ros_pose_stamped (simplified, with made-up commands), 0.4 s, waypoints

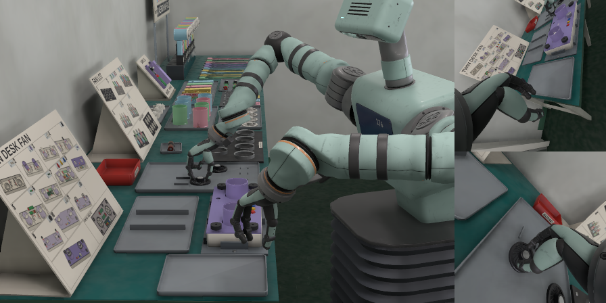R 484 -371 22, 0 0 -100, 90 -43 0, 18, tips 13 18 105, 13 60 106, 6 37 63. L 507 318 138, 0 0 -100, -58 82 0, 31, tips 13 -18 104, 20 -61 106, 5 -62 105. Base. Camera 781 1331 618, -21 -93 -29, -98 22 -1
right_pose: {position: {x: 0.4838, y: -0.3707, z: 0.0223}, orientation: {x: -0.845, y: -0.535, z: -0.002, w: 0.001}}
right_gripper: {position: 0.0178}
right_thumb: {thumb_x: 0.0127, thumb_y: 0.0182, thumb_z: 0.1047}
right_index: {index_x: 0.0129, index_y: 0.0604, index_z: 0.1057}
right_middle: {middle_x: 0.0056, middle_y: 0.0368, middle_z: 0.0626}
left_pose: {position: {x: 0.5067, y: 0.3184, z: 0.1378}, orientation: {x: -0.303, y: 0.953, z: 0.002, w: 0.001}}
left_gripper: {position: 0.0313}
left_thumb: {thumb_x: 0.0128, thumb_y: -0.0176, thumb_z: 0.1043}
left_index: {index_x: 0.0202, index_y: -0.0613, index_z: 0.1057}
left_middle: {middle_x: 0.0049, middle_y: -0.0616, middle_z: 0.1048}
base: {forward: 0.0000, left: 0.0000, turn_left: 0.000}

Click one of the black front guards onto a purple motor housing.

right_pose: {position: {x: 0.4840, y: -0.3710, z: 0.0225}, orientation: {x: -0.845, y: -0.534, z: -0.003, w: 0.001}}
right_gripper: {position: 0.0072}
right_thumb: {thumb_x: 0.0127, thumb_y: 0.0256, thumb_z: 0.1047}
right_index: {index_x: 0.0129, index_y: 0.0524, index_z: 0.1057}
right_middle: {middle_x: 0.0056, middle_y: 0.0369, middle_z: 0.0626}
left_pose: {position: {x: 0.5067, y: 0.3183, z: 0.1377}, orientation: {x: -0.303, y: 0.953, z: 0.002, w: 0.000}}
left_thumb: {thumb_x: 0.0128, thumb_y: -0.0173, thumb_z: 0.1043}
left_index: {index_x: 0.0202, index_y: -0.0614, index_z: 0.1057}
left_middle: {middle_x: 0.0056, middle_y: -0.0625, middle_z: 0.1048}
